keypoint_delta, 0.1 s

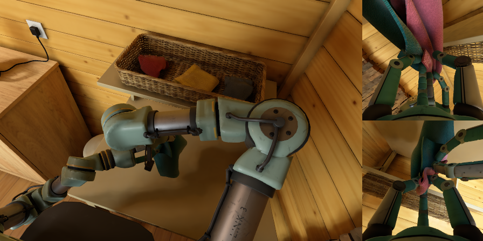R -10 541 374, 34 79 51, -84 1 54, 4, tips 0 -6 147, 10 6 147, -10 8 147. L -34 602 374, 87 10 48, -48 0 88, 20, tips 0 32 147, 10 -6 146, -10 -6 147. Base. Camera 874, 6 79 61, 100 -7 0

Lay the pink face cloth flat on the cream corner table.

R500500500537499476462500524t500534473i458476457m538475461 L500500500505500491495500509t500495500i497502500m504503500 B500500500
